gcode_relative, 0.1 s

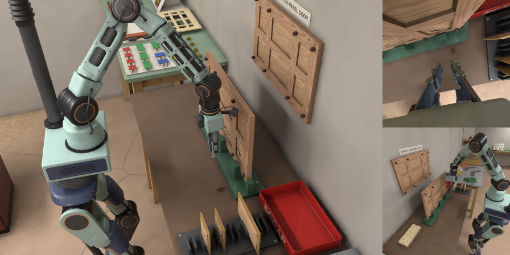R 475 -84 959, 6 1 -100, 6 -100 -1, 26. Base. Camera 199 -1180 1953, 14 77 -62, 98 -21 -5

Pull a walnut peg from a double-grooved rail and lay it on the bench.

G91 G1 X2.3 Y8.8 Z21.8
